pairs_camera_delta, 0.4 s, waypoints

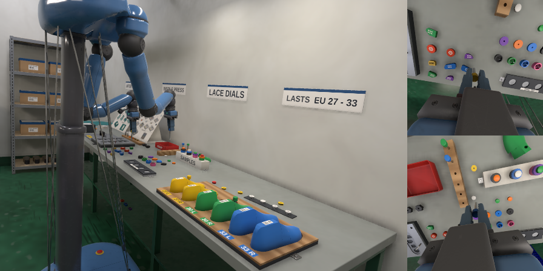R -215 -45 1798, 2 97 24, 58 18 -79, 16. L -460 -34 1773, -2 98 21, 59 18 -78, 16. Base. Camera 436, 9 -98 -15

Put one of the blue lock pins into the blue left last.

R: position x=+45 y=+30 z=-145 rotation rx=+0.3 ry=-0.2 rz=-0.8 grip=-16 | L: position x=+75 y=+19 z=-83 rotation rx=+0.6 ry=+0.1 rz=-0.6 grip=-16 | base forward=+0 left=+0 turn_left=+0.0
